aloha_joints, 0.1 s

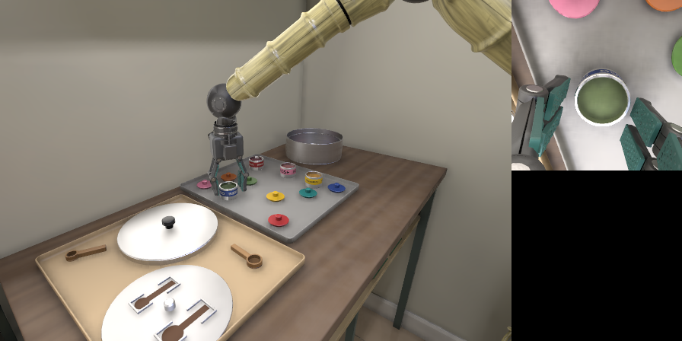R joints 131 -5 7 77 -2 -53 61, 887 -101 48, 0 0 -100, -78 -63 0, 64. Torso joints 479. Base. Camera 547 555 408, 34 -85 -40, -93 -36 -1
[2.282, -0.088, 0.125, 1.350, -0.043, -0.928, 1.061, 0.58, 0.479, 0.000, 0.000, 0.000]

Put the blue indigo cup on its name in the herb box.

[2.283, -0.087, 0.125, 1.351, -0.043, -0.929, 1.061, 0.22, 0.479, 0.000, 0.000, 0.000]
